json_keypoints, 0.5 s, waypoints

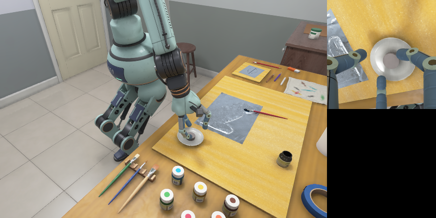R 74 542 737, -22 28 -93, 62 -70 -36, 56, tips 0 -36 146, 31 18 147, -32 18 147. Camera 534 849 1221, -57 -57 -60, -72 70 2
{"arm": {"points": [101.1, 507.4, 848.6, 50.6, 568.0, 750.5, 97.7, 515.0, 723.0], "thumb": [0.0, -35.7, 146.4], "index": [31.3, 17.8, 146.7], "middle": [-31.6, 18.1, 146.5]}}

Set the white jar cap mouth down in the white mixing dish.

{"arm": {"points": [127.0, 466.0, 901.0, 74.9, 542.4, 815.6, 112.3, 487.8, 777.9], "thumb": [0.0, -35.8, 146.4], "index": [31.3, 18.0, 147.0], "middle": [-31.4, 18.5, 146.2]}}
